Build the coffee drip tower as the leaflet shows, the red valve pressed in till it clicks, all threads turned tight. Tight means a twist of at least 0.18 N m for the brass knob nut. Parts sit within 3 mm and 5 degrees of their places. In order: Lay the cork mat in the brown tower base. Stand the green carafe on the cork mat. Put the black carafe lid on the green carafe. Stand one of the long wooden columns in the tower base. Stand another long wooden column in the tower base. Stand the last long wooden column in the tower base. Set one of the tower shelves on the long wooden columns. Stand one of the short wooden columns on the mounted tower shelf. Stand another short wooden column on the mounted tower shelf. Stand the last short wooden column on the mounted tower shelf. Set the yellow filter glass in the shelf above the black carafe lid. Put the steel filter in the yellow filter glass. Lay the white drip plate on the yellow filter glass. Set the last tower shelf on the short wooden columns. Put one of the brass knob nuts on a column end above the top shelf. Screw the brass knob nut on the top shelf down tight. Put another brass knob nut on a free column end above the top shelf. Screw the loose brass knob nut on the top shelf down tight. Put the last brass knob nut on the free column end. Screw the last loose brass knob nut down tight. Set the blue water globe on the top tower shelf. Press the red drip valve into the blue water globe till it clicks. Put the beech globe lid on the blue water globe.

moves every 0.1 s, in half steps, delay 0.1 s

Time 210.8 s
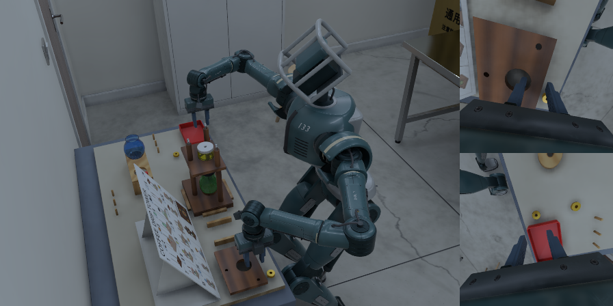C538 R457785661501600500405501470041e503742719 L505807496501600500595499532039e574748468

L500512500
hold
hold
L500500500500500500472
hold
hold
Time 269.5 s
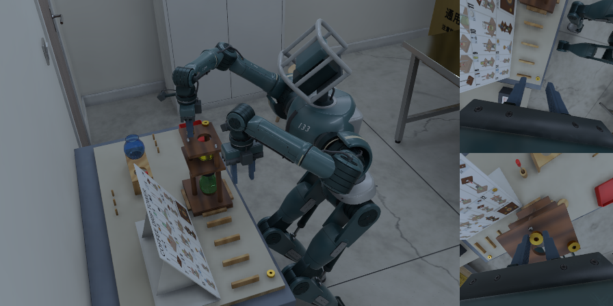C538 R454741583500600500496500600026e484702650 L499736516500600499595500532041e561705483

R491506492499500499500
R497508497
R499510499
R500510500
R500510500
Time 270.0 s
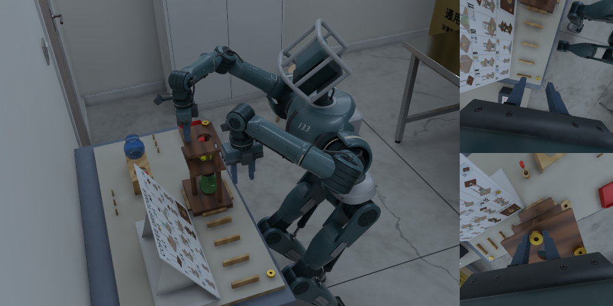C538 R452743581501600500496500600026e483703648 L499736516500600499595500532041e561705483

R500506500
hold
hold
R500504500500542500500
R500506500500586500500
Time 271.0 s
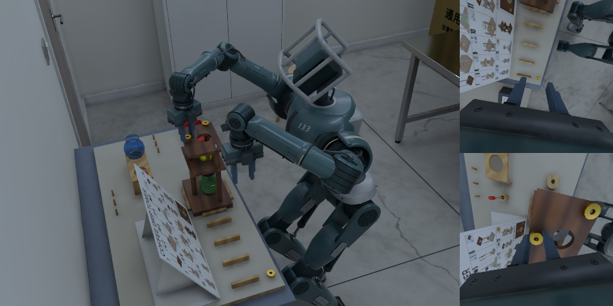C538 R452744581500600500581500559026e485700647 L499736516500600499595500532041e561705483

R499506501500590500510
R499506501501516499505
R500506500501438499500
R500500500500404500500
R500498500499398501500
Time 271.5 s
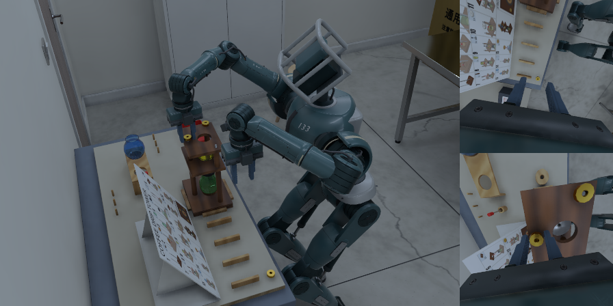C538 R452745581501600500593499538031e486698647 L499736516500600499595500532041e561705483

R500498500500394500500
R500500500500394500500
R500500500500396500500
R501500501500396500500e493510502
R500500500500394500500
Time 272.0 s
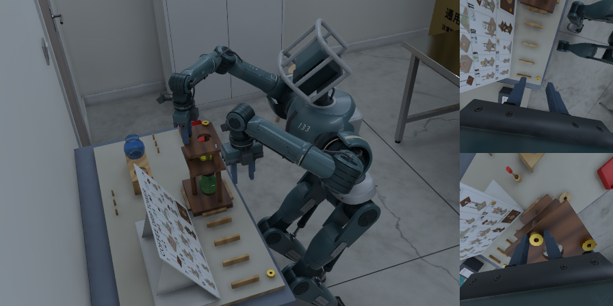C538 R452744581501600500510500599031e483703648 L499736516500600499595500532041e561705483

R500498500500396500500
R499500501500396500500
R499500501499396501500
R500500500500396500500
R500500500500394500500
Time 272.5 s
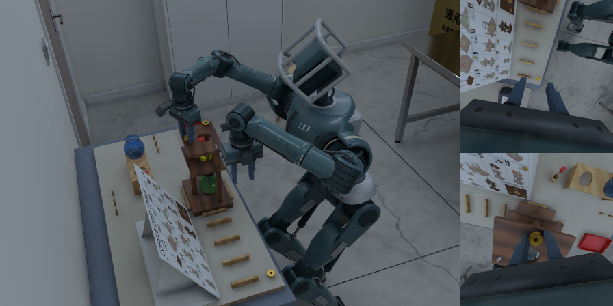C538 R452744581500600500429500571031e480707648 L499736516500600499595500532041e561705483

R501500499500396500500
R500498500500396500500e496508499
R500498500500394500500
R500500500500398500500e503496500
R500502500500396500500
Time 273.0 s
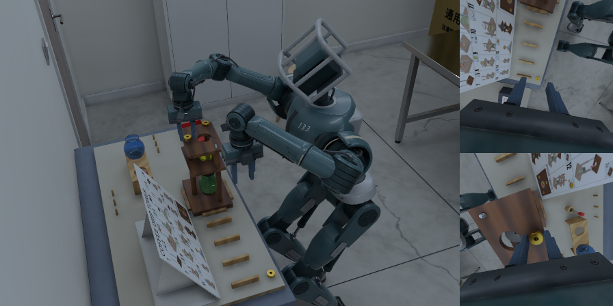C538 R452744581501600500405501470031e478711648 L499736516500600499595500532041e561705483

R500498500500396500500
R500500500500396500500e503494500
R500500500500396500500
R500498500500396500500
R500500500500394500500e500498500
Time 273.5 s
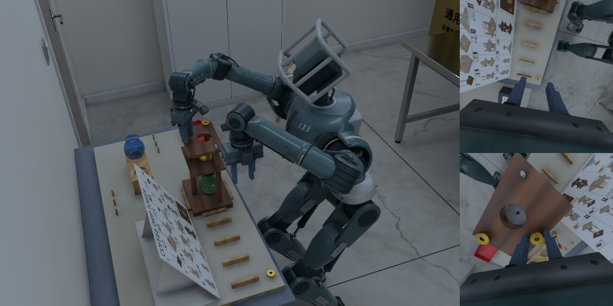C538 R452744581500600500463500407031e479710648 L499736516500600499595500532041e561705483

R500500500500396500500e504490501
R500498500500410500489
R500500500500484500500
R499500501500562500500
R499500501500598500500
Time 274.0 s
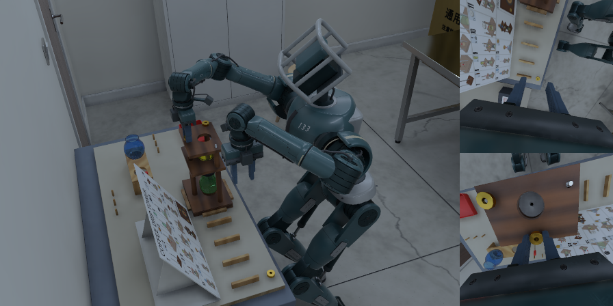C538 R452744581501600500525500403025e478710648 L499736516500600499595500532041e561705483

R499500501500604500494e510482501
R501500501500604500500
R501500501500604500500
R501500501500604500500
R500500500500604500500
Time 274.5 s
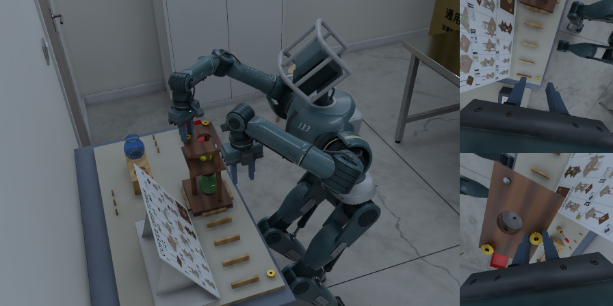C538 R452744581500600500433500425024e481706648 L499736516500600499595500532041e561705483

R500500500500604500500e513482498
R500500500500604500500
R500500500500604500500
R500500500500604500500
R500500500500604500500e514480497
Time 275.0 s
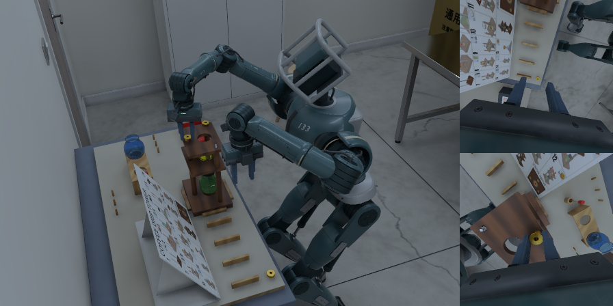C538 R452744581500600500401500514024e483702648 L499736516500600499595500532041e561705483

R500500500500604500500
R500500500500606500500
R500500500500604500500
R499500501500604500500e517482494
R499502501500604500500
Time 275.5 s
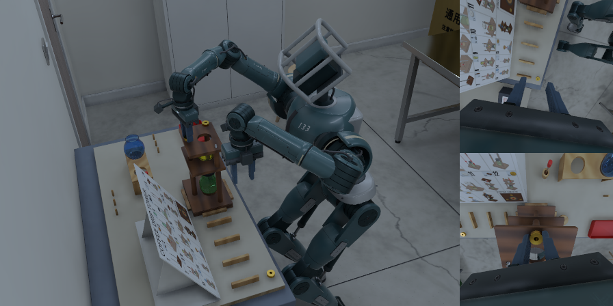C538 R452744581500600500458500591024e487698647 L499736516500600499595500532041e561705483

R499502501500604500500
R499502501500604500500
R499502501500606500500
R499502501500604500500
R499502501500604500500e508494497
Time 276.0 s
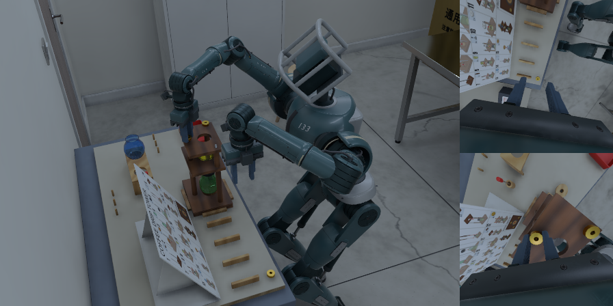C538 R452744581501600500553500585024e491693645 L499736516500600499595500532041e561705483

R499502501500602500500e499502501
R499502501500604500500
R499502501500596500500
R499502501500560500500
hold
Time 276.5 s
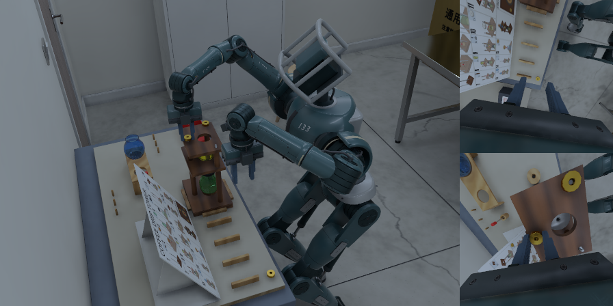C538 R452744581501600500600500510024e494691643 L499736516500600499595500532041e561705483

hold
hold
R500500503500456500510
R500500503500412500507
R500500500500396500500
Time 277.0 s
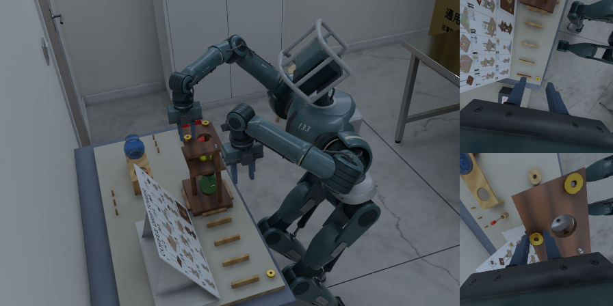C538 R452744581501600500598499518029e493691644 L499736516500600499595500532041e561705483

R500500497500394500500
R500500500500396500500
R500500500500396500500
R500500500500396500500e489512506
R500500500499396501500
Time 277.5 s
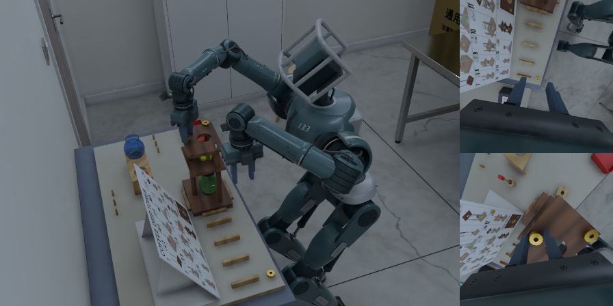C538 R452744581501600500530500596031e488697646 L499736516500600499595500532041e561705483

R500502500500396500500
R500500500500396500500
R500500500500396500500
R500500500500396500500
R500500500500396500500e492512503
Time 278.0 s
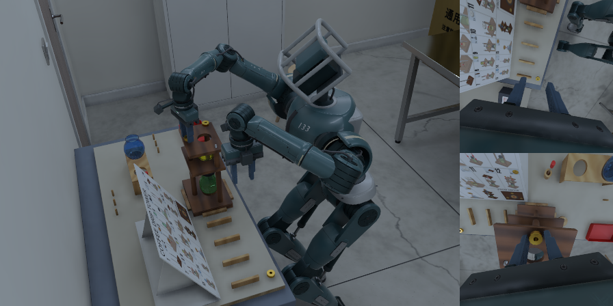C538 R452744581501600500436500577031e484701648 L499736516500600499595500532041e561705483

R500500500500398500500
R501500499500396500500
R500500500500394500500
R499500501500396500500
R500500500500396500500
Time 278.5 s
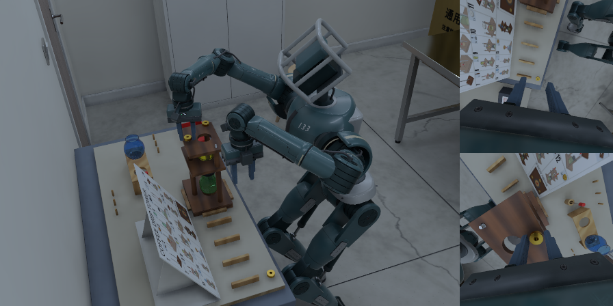C538 R452744581501600500401501490031e481706648 L499736516500600499595500532041e561705483

R500502500500394500500e494510500
R500500500500396500500
R500500500500396500500
R500500500500396500500
R500500500500394500500
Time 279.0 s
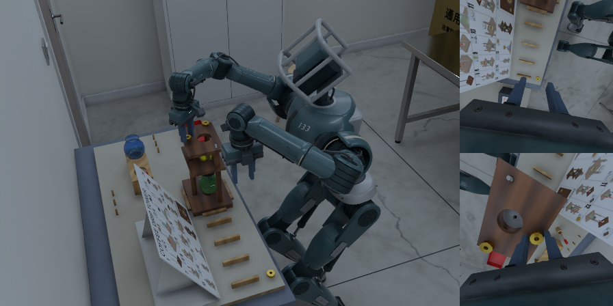C538 R452744581500600500454500411031e479709648 L499736516500600499595500532041e561705483

R500500500500394500500e503496500
R500500500500396500500
R501498499500410500488
R500502500500484500500
R500502500500560500500e506488503
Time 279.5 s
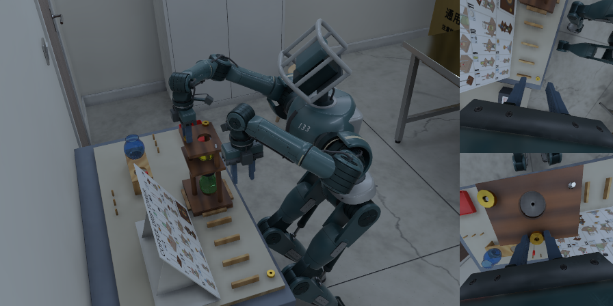C538 R452744581500600500538499407027e478711648 L499736516500600499595500532041e561705483

R499502501500598500500
R499502501501606499500
R499502501501606499493
R499502501500606500504e510482501
R499502501500606500500
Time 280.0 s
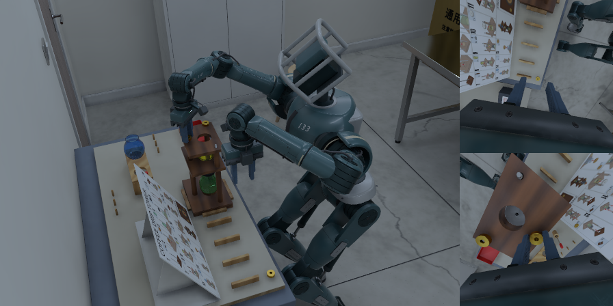C538 R452744581501600500450500413026e480708648 L499736516500600499595500532041e561705483

R499502501500604500500
R499502501500606500500
R499502501501606501500
R499502501501604501500e514480497
R499502501500604500500
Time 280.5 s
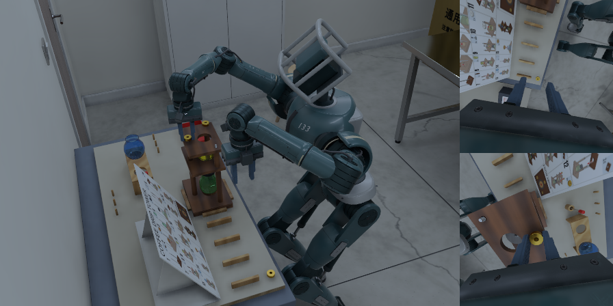C538 R452744581500600500400500495026e482704648 L499736516500600499595500532041e561705483

R499502501500604500500
R499502501500604500500
R500502503500604500500
R500502503501606499500e517478494
R500502500501604499500
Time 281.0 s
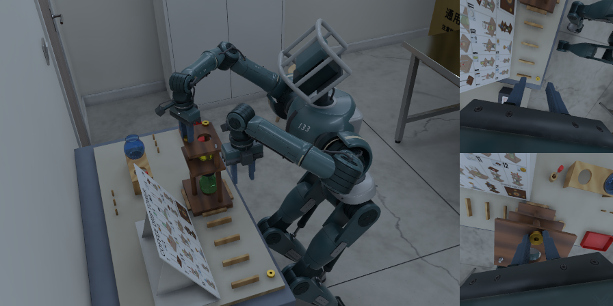C538 R452744581500600499441501581026e486699648 L499736516500600499595500532041e561705483

R500502500500604500500
R499502501500606500500
R499502501501604499500
R499502501501604499500e522480488
R500502500500604500500e517486491
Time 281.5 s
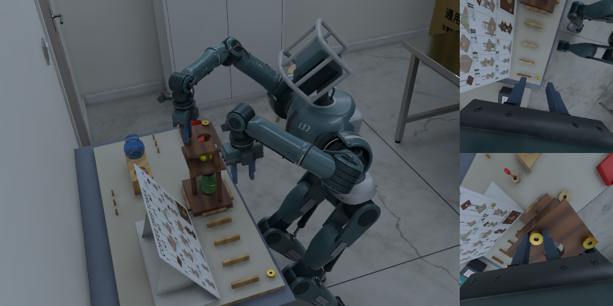C538 R452744581501600500525500597026e490695646 L499736516500600499595500532041e561705483

R500500500501604501500e507494498
R500500500500606500500e499502501
R500500500500604500500
R500500500500596500500
R500500500500560500500
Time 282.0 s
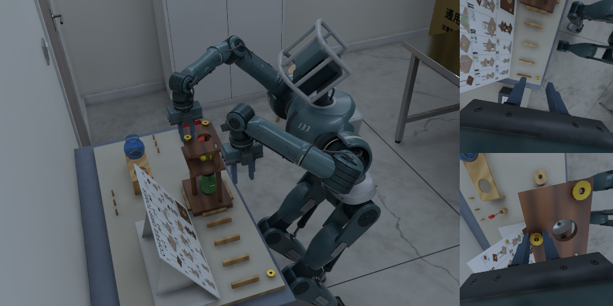C538 R452744581500600500597500523024e492692644 L499736516500600499595500532041e561705483

R500500500500520500504
R500500500500504500500
hold
hold
hold
R500500500500456500510
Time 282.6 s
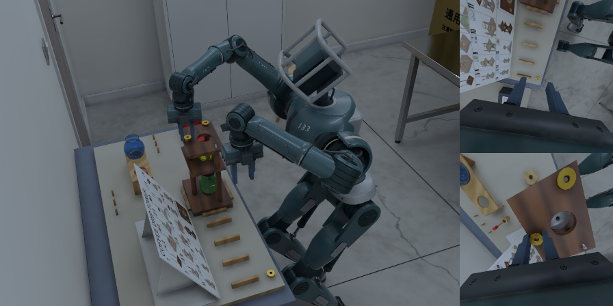C538 R452744581500600500600500506024e494691644 L499736516500600499595500532041e561705483

R500500500500412500507
R500500500500396500500
R500502500500396500500
R500500500500396500500
R500500500500394500500
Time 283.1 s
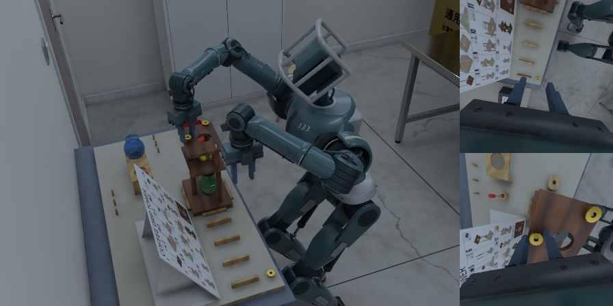C538 R452744581500600500564500577031e490695646 L499736516500600499595500532041e561705483

R500500500500396500500
R500500500500396500500e489512503
R500500500500396500500
R500500500500396500500
R499502501500396500500
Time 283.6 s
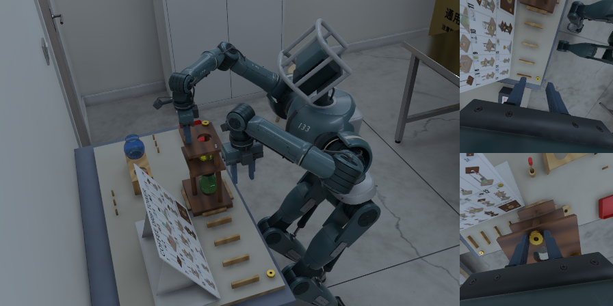C538 R452744581501600500471500596031e485700647 L499736516500600499595500532041e561705483

R500500500500398500500
R500500500500396500500
R500500500500396500500e492512503
R500500500500396500500
R500500500500396500500
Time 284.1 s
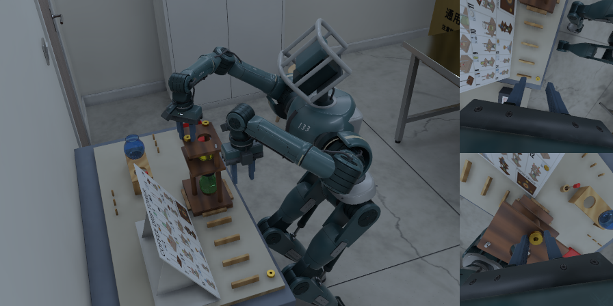C538 R452744581501600500404500529031e482704648 L499736516500600499595500532041e561705483

R500502500500396500500
R500500500500396500500
R500500500500396500500e494510500
R500500500500394500500
R500500500500394500500
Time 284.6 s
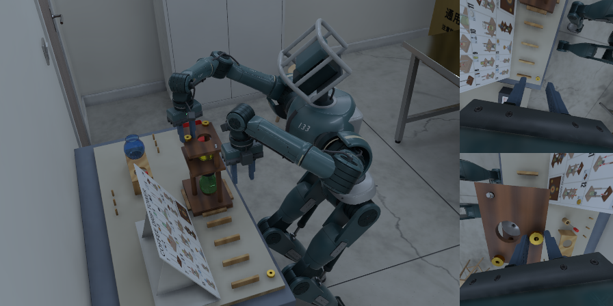C538 R452744581500600500417500444031e479708648 L499736516500600499595500532041e561705483

R500500500500396500500
R500500500500398500500e499506499
R500500500500396500500e504494498
R501500499500394500500
R500500500500408500488
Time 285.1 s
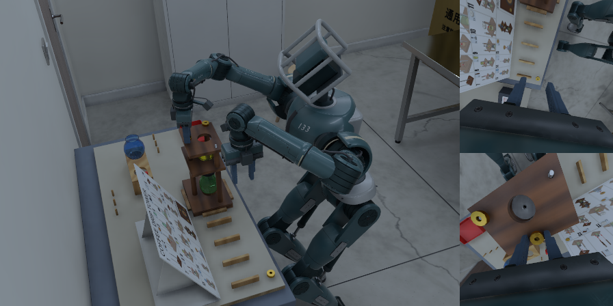C538 R452744581500600500501500400031e479710648 L499736516500600499595500532041e561705483

R500502500500484500500
R500500500500562500500e506488500
R499500501500600500500
R499500501500606500500
R499500501500604500500
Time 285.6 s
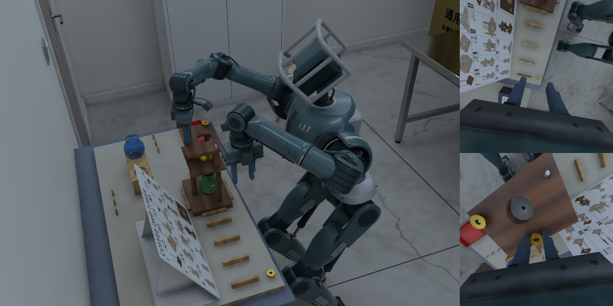C538 R452745581500600500487500401024e479710648 L499736516500600499595500532041e561705483

R499500501500606500500e510482501
R499500501500606500500
R499500501500606500500
R499500501500606500500
R499500501500604500500
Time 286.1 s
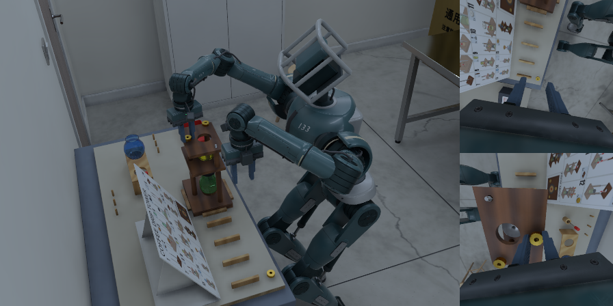C538 R452745581500600500410500457024e481706648 L499736516500600499595500532041e561705483

R500500503500604500500e513480498
R500500503500606500500
R500500503500604500500
R500500503500604500500
R500500503500604500500e515480495
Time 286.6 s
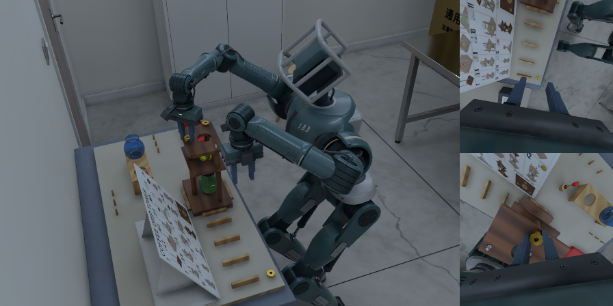C538 R452745581500600500414500551024e484702648 L499736516500600499595500532041e561705483

R500500503499604499500
R501500501499604499500
R501500501500604500500
R501500501501604499500
R501500501501606499500e520478491
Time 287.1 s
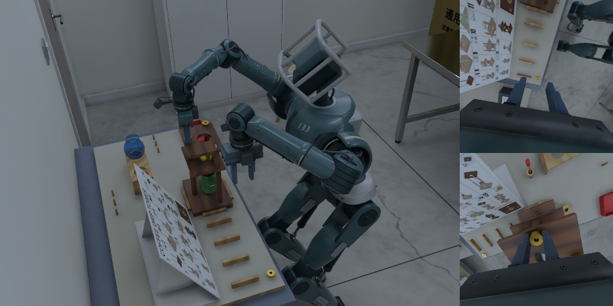C538 R452745581500600500495500600024e488697647 L499736516500600499595500532041e561705483

R501500501500606500500
R501500501500604500500
R500500500500604500500e510494493
R500500500500602500500
R500500500500604500500e501500499
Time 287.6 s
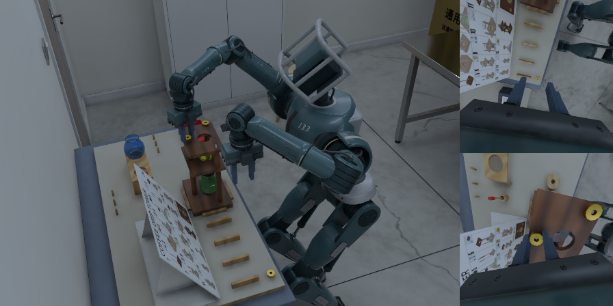C538 R452745581500600500575500566024e492693645 L499736516500600499595500532041e561705483

R500500500500598500500
R500500500500562500500
hold
hold
hold
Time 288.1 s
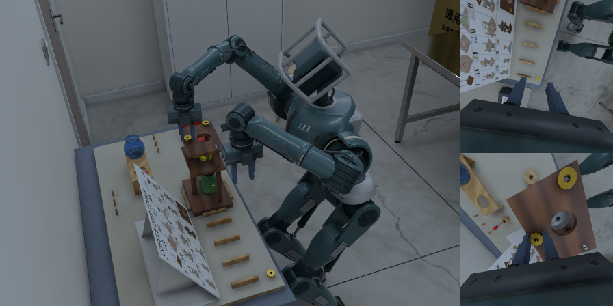C538 R452745581500600500600500506024e493692644 L499736516500600499595500532041e561705483

R500500500500456500510
R500500500500412500507
R500500500500398500500
R500500500500396500500
R500500500500396500500
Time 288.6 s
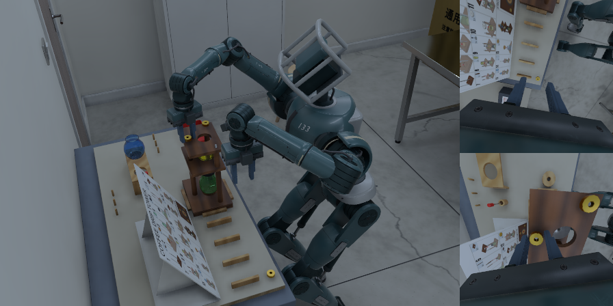C538 R452745581500600500584500555031e490694646 L499736516500600499595500532041e561705483

R499500501500396500500
R500500500500396500500
R500500500500396500500e489512503
R500500500500396500500
R500502500500396500500
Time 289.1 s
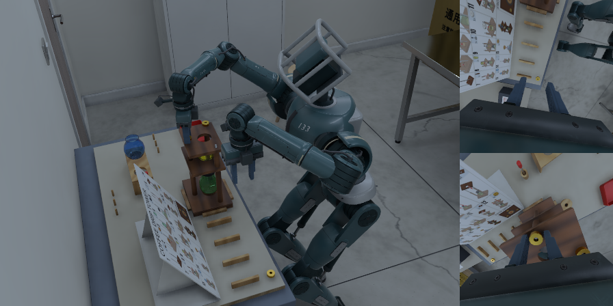C538 R452745581501600500490500600031e486699647 L499736516500600499595500532041e561705483

R500502500500396500500
R500500500500396500500
R500500500500396500500
R500500500500396500500e493510502
R500500500500396500500
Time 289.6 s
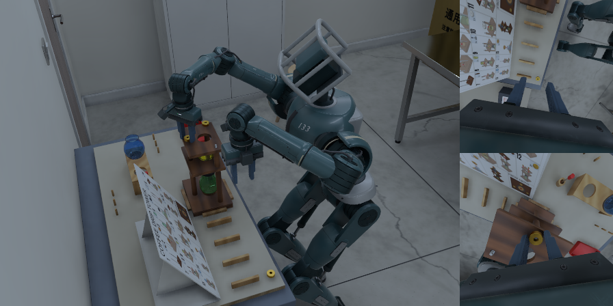C538 R452745581501600500411501546031e482704648 L499736516500600499595500532041e561705483

R500500500500396500500
R500500500500396500500
R500500500500396500500
R500500500500396500500
R500500500500396500500
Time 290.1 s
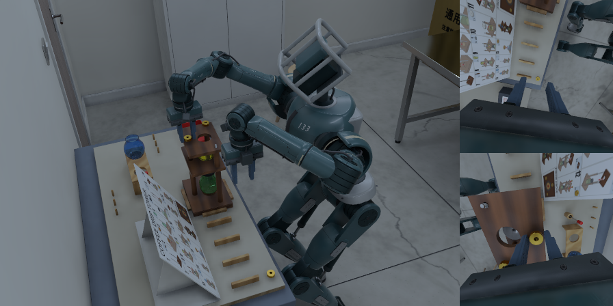C538 R452745581501600500408501461031e479708648 L499736516500600499595500532041e561705483

R500500500500396500500e497508500
R500500500500396500500
R500500500500396500500e500500500
R500502500500394500500e501496501
R500500500500394500500
